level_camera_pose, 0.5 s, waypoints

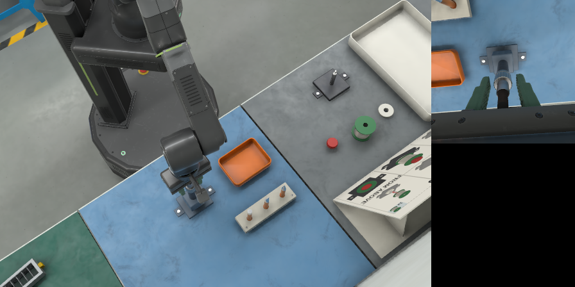R -119 1174 406, 0 100 0, -83 0 -56, 40. Camera 1312, -4 91 40, 100 5 0
R470793352500600500417500444040

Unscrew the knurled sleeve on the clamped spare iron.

R470793352500600500417500444012
